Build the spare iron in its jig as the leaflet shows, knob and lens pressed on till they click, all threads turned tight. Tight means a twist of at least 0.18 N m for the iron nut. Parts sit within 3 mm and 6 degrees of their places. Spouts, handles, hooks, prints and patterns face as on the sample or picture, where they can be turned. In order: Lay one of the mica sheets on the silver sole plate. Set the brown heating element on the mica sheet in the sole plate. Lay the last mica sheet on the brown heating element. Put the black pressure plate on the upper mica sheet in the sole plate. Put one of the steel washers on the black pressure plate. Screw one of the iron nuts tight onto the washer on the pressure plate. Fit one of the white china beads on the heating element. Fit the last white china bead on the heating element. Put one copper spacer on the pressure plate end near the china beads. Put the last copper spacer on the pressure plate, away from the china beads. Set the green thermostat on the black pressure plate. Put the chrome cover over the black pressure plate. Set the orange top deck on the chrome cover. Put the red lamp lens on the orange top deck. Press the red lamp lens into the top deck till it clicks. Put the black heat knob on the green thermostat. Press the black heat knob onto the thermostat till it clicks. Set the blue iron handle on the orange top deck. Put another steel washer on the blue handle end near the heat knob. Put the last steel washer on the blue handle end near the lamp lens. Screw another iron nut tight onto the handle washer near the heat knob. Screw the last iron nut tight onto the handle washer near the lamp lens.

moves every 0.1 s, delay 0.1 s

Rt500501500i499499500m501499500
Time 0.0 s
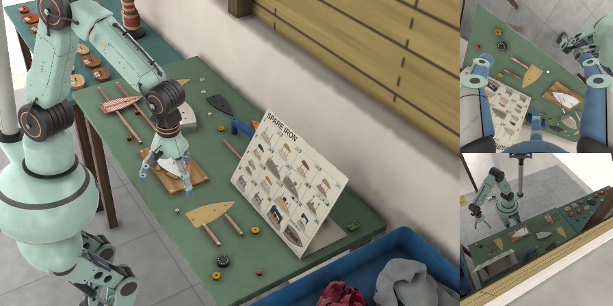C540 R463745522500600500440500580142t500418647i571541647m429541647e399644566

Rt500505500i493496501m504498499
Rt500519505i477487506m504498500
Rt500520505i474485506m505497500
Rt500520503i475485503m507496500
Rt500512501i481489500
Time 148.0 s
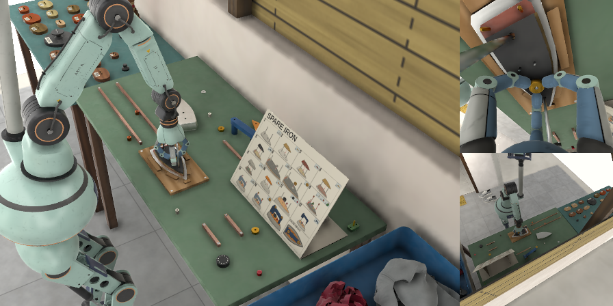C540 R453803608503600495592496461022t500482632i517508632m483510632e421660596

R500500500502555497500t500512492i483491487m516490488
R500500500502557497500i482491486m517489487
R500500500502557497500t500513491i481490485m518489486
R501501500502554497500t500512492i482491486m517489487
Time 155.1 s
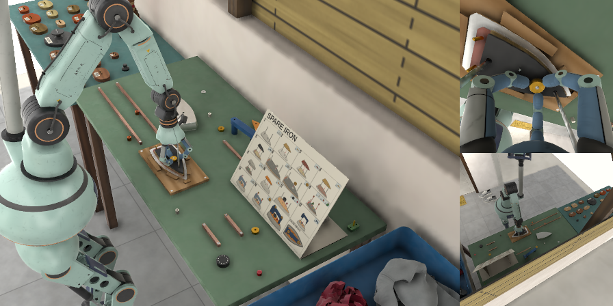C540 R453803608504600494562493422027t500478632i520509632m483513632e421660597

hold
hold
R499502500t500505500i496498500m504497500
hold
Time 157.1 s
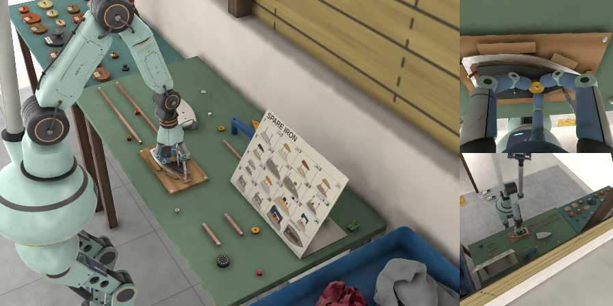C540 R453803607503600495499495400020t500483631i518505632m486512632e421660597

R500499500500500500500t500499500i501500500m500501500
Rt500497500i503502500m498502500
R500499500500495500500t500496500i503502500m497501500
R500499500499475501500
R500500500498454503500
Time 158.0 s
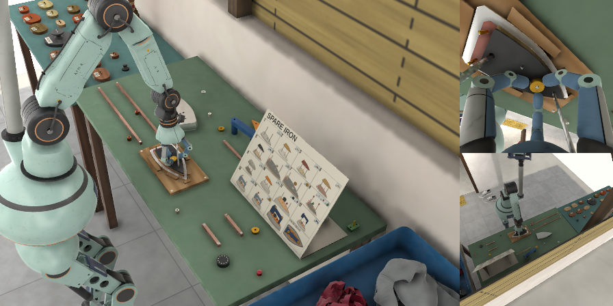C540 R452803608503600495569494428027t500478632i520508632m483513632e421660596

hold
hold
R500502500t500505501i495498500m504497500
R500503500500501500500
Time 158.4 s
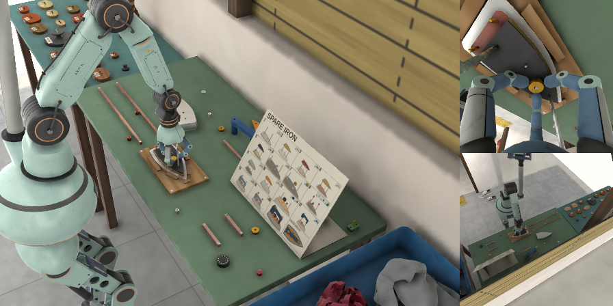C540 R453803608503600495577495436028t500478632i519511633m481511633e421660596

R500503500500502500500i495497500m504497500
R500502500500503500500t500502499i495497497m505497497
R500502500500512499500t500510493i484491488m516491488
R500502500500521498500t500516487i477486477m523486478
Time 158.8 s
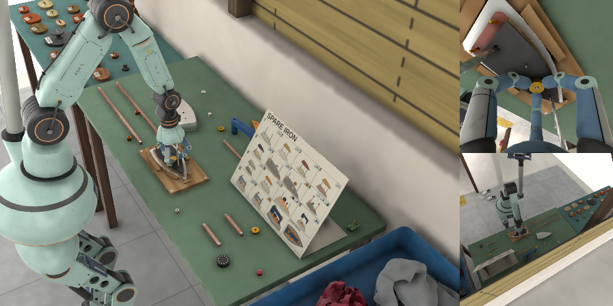C540 R452803608502600496574495433021t500482632i516509633m484510633e421660596

R500502500500525498500t500515489i477487480m522486480
R501502500500526499500t500514490i478489482m520486483
R500502500501526498500t500513491i478491483m518486484
R500501500502527498500t500512492i479491484m517486485
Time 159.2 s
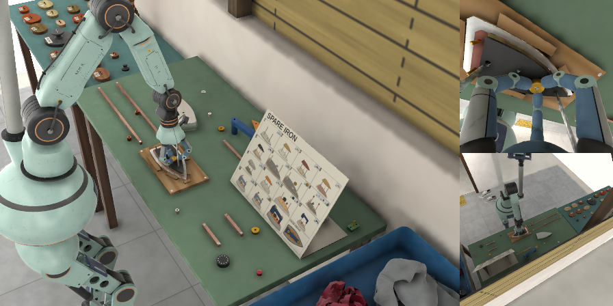C540 R452803608502600493546493411020t500483631i517507632m486511632e421661597

R500501500503527498500i479492484
R500501500502525498500i479493485m516486486
R501502500501517499500t500511492i479495485m514486487
Rt500511493i479497486m512486489
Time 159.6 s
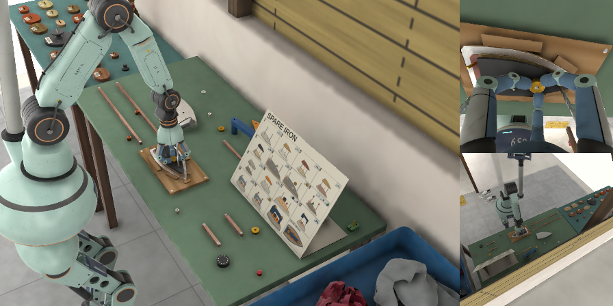C540 R452803608503600495512495401020t500483631i518505633m487512631e421660597

Rt500510493m511485489
Ri479498487
Rt500507496i486495491m510491493
R500500500t500503499i494499498m503496498
R500499500500500500500t500499500i501500500m499501500
Rt500497500i503502500m497502500
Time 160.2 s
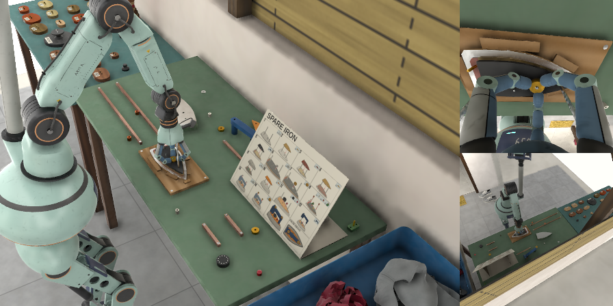C540 R452803608503600495510495401020t500482632i518505633m486512632e421660596

R500500500500496500500t500496500m497502500
R500500500499476501500i502502500
R500500500498454503500i501502500m498500500
R500500500498444503500i500502500m498499500
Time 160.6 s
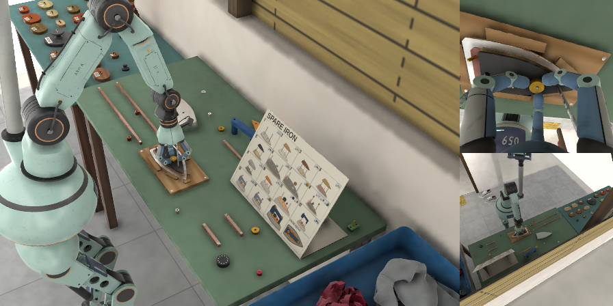C540 R452803608503600495534494406027t500479632i521507633m484514632e421660597

R501500500499446503500t500499501i499503500m498498501
R501501500500466502500i499503500m498498501
R500501500500488501500
hold
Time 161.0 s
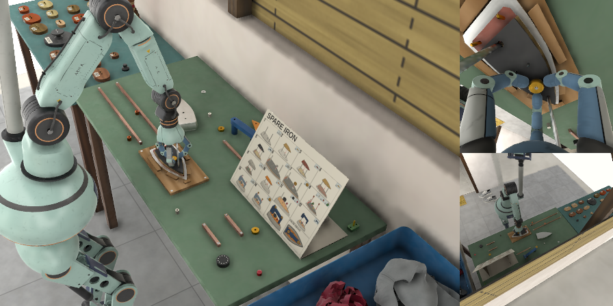C540 R453803608503600495583495444028t500478632i520510633m481512633e421660596

hold
R500501500t500505500i495498500m504497500
R500502499500501500500
Rt500505500i495498500m504497500
R500501500500501500500t500499500i499500499m501499499
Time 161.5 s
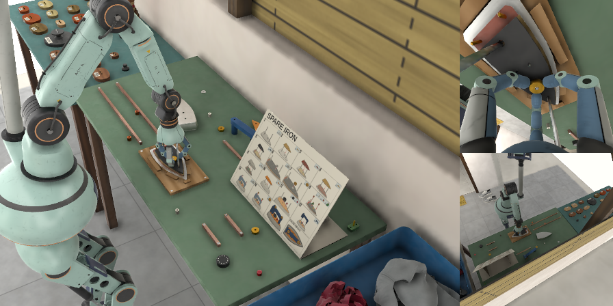C540 R453803607503600495583495444023t500481632i517509633m483510633e421660597

Rt500506495i489494492m511494492
R500501500500503500500t500514490i480489483m520489483
R500500500500512499500t500518487i475486478m524486478
R500500500500520499500t500517488m523487479
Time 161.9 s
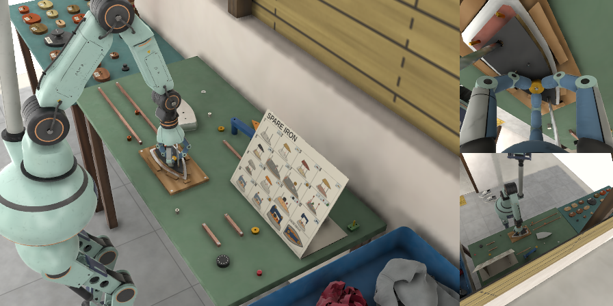C540 R452804607502600495582495442020t500483631i516508632m485509632e422661597

R501500501500525499500i475488479m521487481
R502501501500527498500t500515489i475490480m518487484
R501501500500527497500t500513491i477492483m516487486
R501501500502527497500t500512492i478493484m515487487
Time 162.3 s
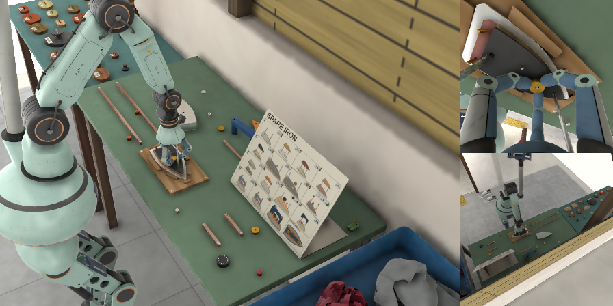C540 R452803607501600494559494419020t500483632i518506633m487511632e421661597

R501501500502527498500i479494485m514487488
R501501500502525498500t500511493m513487488
R501501500502515498500i479495485m513487489
R501501500501506499500i478496485m511486489
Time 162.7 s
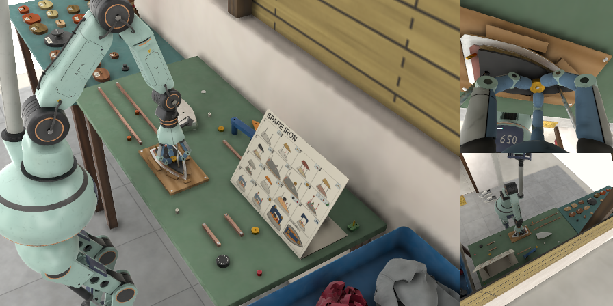C540 R452803608502600494525494403020t500483632i519506633m488512632e421660597

hold
Rt500510493i479497486m510485489
Rt500508495i485495490m510491492
R501500500t500503499i495498498m503496498
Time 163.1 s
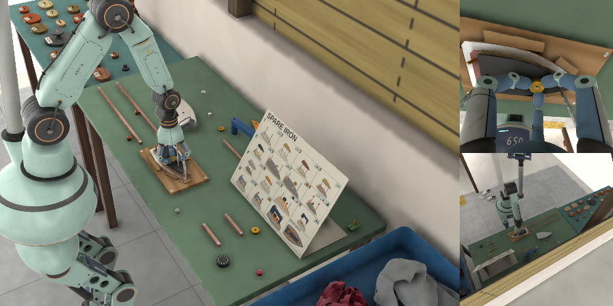C540 R452803607502600495520495402019t500482632i516507632m487512632e421660596

R501499500500500500500t500499500i502499501m500501500
Rt500497500i504500501m498502500
R500500500499495500500t500496499i505501500m497502499
R500500500499475501500
R500500500499454502500i502501500m498501500
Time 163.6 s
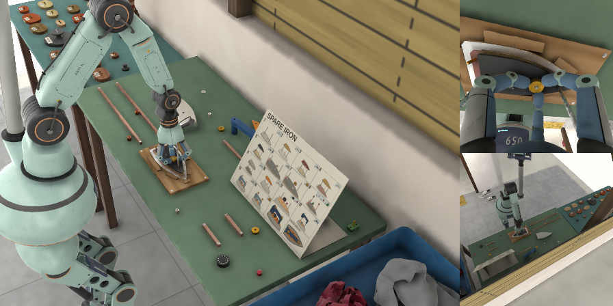C540 R453803607503600495523494403025t500479632i520507633m485513632e421660596

R500500500498445503500t500500501i500502500m497499501
R501500500498446503500t500500501i499503500m497498501
R501501500499466503500i498503500
R500500500500487501500
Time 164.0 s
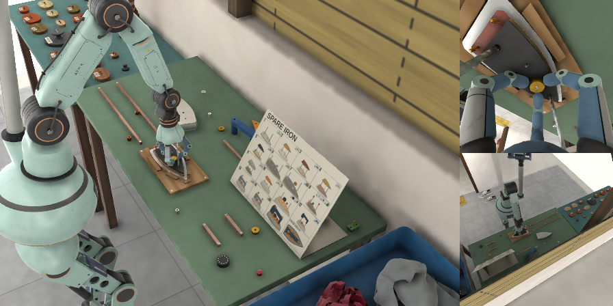C540 R453803608503600494582494444028t500478632i521509633m482513632e421660597

hold
hold
R500502500t500505500i495498500m504497500
R500503500500501500500
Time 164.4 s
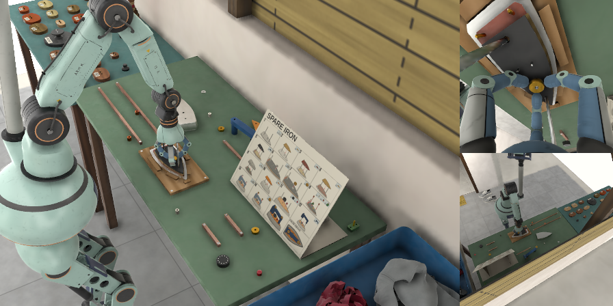C540 R453803608503600495588495454029t500478632i520511633m481512632e421660596

R500502500500502500500i496497500m504497500
R500500500500503500500t500502498i495497497m505497497
R500500500500511500500t500511492i484490487m516490487
R500501500501520499500t500518486i475486476m524485477
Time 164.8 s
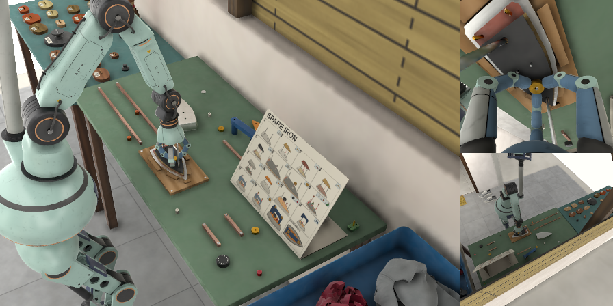C540 R453803608503600495587495451022t500482633i517509633m484510633e421660597

R500500500501525498500
R501500501501526498500t500517488i476488479m520486481
R502501501500527498500t500515489i476490480m517485483
R502501500500527498500t500512491i478493483m515485485
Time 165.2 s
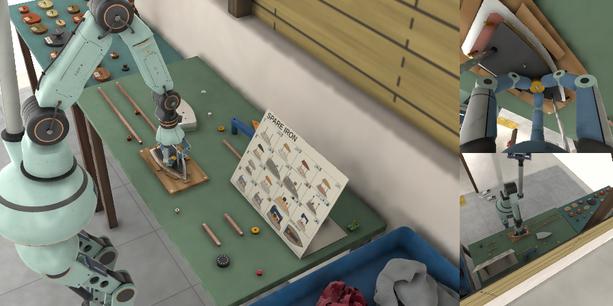C540 R452803607502600496567496426020t500483631i518507633m487512632e421660596

R501501500501527497500t500511493i480495486m513485487
R500501500502525497500t500510493i481497487m512484488
R500501500503516498500t500510494i481498487m511484488
Ri481499488m510484489
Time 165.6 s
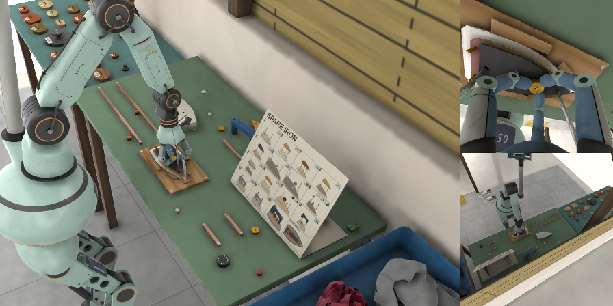C540 R452803608502600493535493407020t500483631i517505632m487513632e421661597

R501501500501502500500t500509494
Ri480500487m509483489
hold
Rt500507496i485498491m509489492
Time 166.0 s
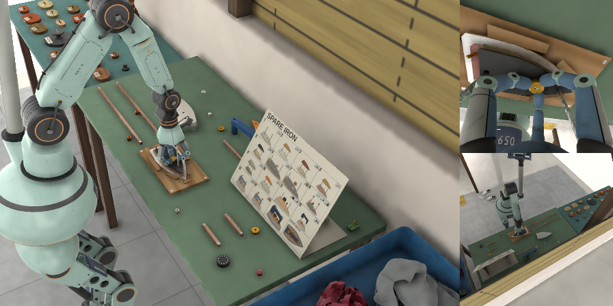C540 R452803608503600495531494405020t500483631i518504632m487513632e421660597

R500499500t500502499i494500498m503495498
R500498500t500499500i501500500m499501500
R501498500500500500500t500497500i503502500m497502500
R500499500500495500500t500496500i504502500m496502500
R500500500499475502500
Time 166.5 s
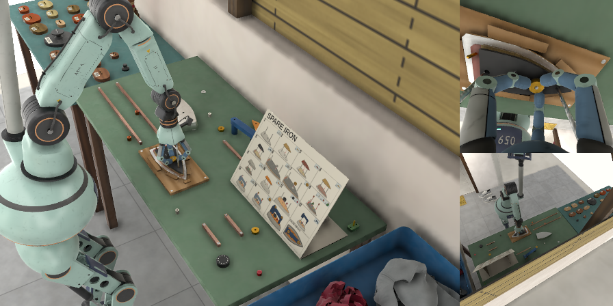C540 R453803608503600495532494405024t500480632i519505633m485514632e421660596

R500500500498454503500i501502500m498499500
R501500500498444503500i500503500m498498500
R500501500499446504500i499504500m498497501
R500501500499467503500t500500501i499503500
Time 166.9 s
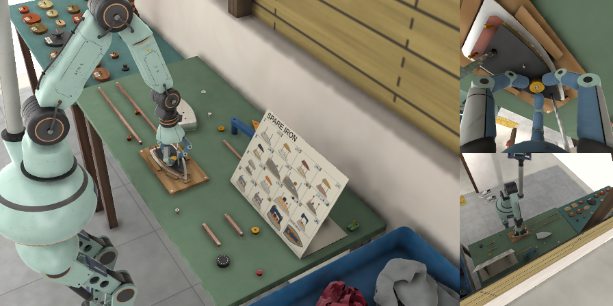C540 R453803608503600494578494438028t500478632i521507633m483514632e421660597

R500500500i499502500
R500500500500498500500m499499500
hold
Ri500501500
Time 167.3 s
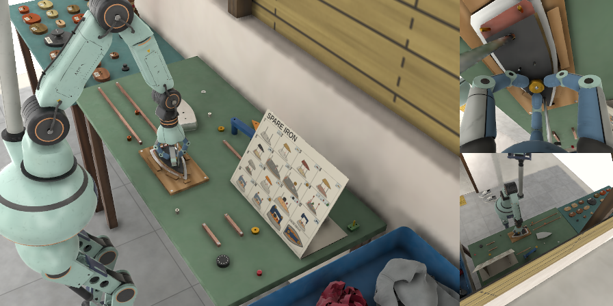C540 R453803608503600494593496463028t500478633i520511633m481512633e421660597

Rt500505500i495498500m504497500
R500501500
R500502500500501500500t500505500m504497500
R500502500t500502498i496498497m505497497
Rt500508494i487493490m513492490
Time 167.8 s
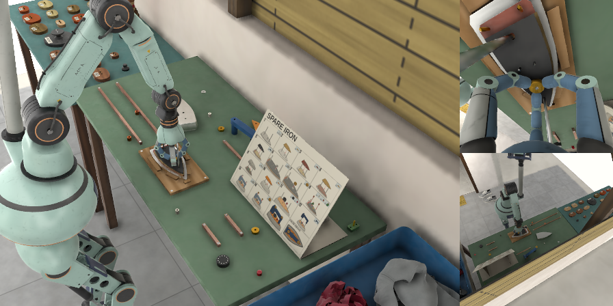C540 R453803607502600494593496463022t500482633i516509633m483510633e421660597

R500501500500501500500t500514489i480488483m521488482
R500500500500503500500t500517488i477487480m523487479
R500500500501511499500t500513491i481489485m519489485
R500500500501520499500t500512492i482490487m517490487
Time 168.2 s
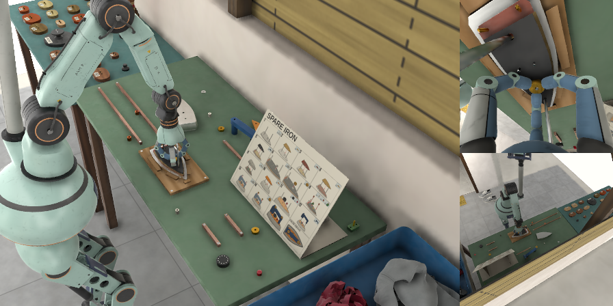C540 R452803607502600495591496459020t500483632i516509632m485509631e421661597

R500500500501525499500t500513491i480490485m518488486
R500500500500526499500t500514490i478491483m518487485
R501501501500526499500t500516489i475491481m518486483
R502501501500526498500t500514489i475493481m516486485
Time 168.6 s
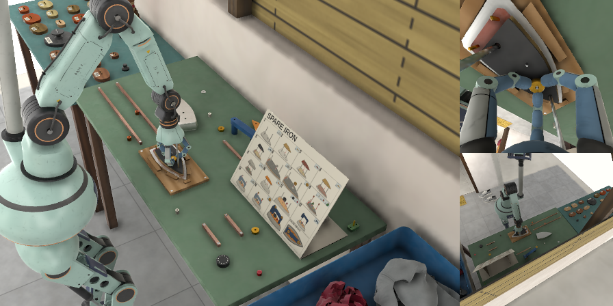C540 R452803607502600495571495429020t500483632i519505633m487511631e421660596

R502501500500526498500t500513490i476495483m514485486
R501501500501524498500t500512491i478497485m513484487
R500502499502516498500t500512492i479499486m513483487
R500502499502507499500t500511492i480500487m512482487
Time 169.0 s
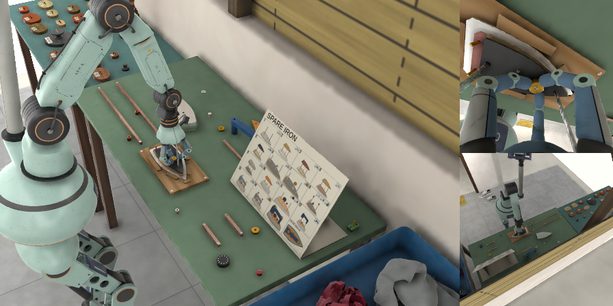C540 R453803608502600493542493410020t500483632i517504632m487514632e421660597

Rm511481487
Ri480500487m511480487
Rt500509494i486497490m511487490
Rt500503498i495499497m503495497
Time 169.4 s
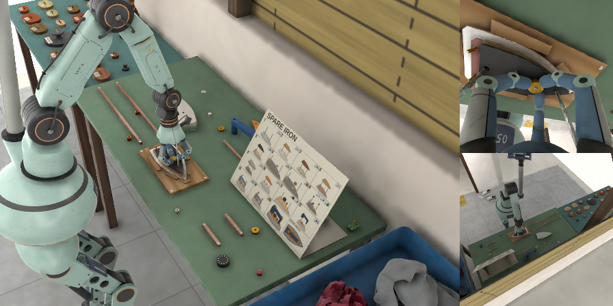C540 R453803608503600493540493408020t500482632i516505632m487514632e421660597

Rt500499500i501500500m499501500
Rt500497500i503501500m497502500
Rt500495500i505502500m495503500
Rt500494501i505506501m493500501
Rt500496501m495498501
